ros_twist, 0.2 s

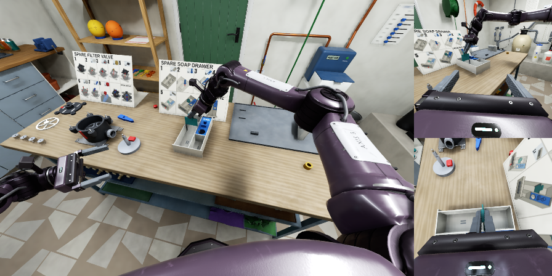R 677 -42 117, 27 55 -79, 90 -44 0, 7. L 456 278 137, 27 -96 -7, -96 -26 -11, 110. Base. Camera 133 -14 544, 66 -13 -74, -20 -98 0

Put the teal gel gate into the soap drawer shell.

right_twist: {linear: {x: 0.008, y: -0.003, z: -0.010}, angular: {x: 0.00, y: 0.00, z: 0.00}}
right_gripper: {position: 0.000}
left_twist: {linear: {x: 0.000, y: 0.000, z: 0.000}, angular: {x: 0.00, y: 0.00, z: 0.00}}
left_gripper: {position: 0.110}
cmd_vel: {linear: {x: 0.000, y: 0.000}, angular: {z: 0.00}}
